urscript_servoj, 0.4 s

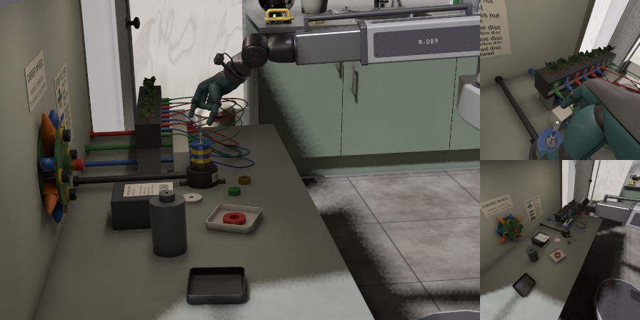R joints 12 86 136 -18 -46 66, 789 -176 986, 37 23 -90, 47 -88 -3, 46, tips 15 3 122, 16 92 121, 6 37 87, -8 31 78, -18 32 70. Torso joints 705. Camera 906 1580 1486, -12 -94 -33, -99 13 -2
servoj([0.2130, 1.5008, 0.136, -0.3066, -0.8049, 1.1559])
rq_move(129)
set_thumb([0.015, 0.003, 0.122])
set_index([0.016, 0.092, 0.121])
set_middle([0.006, 0.037, 0.087])
set_ring([-0.008, 0.031, 0.078])
set_little([-0.018, 0.032, 0.070])
set_torso([0.705])

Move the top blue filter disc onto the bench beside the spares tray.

servoj([0.2116, 1.4181, 0.142, -0.3426, -0.7307, 1.2077])
rq_move(155)
set_thumb([0.015, 0.010, 0.122])
set_index([0.016, 0.080, 0.123])
set_middle([0.006, 0.035, 0.085])
set_ring([-0.008, 0.031, 0.076])
set_little([-0.017, 0.032, 0.069])
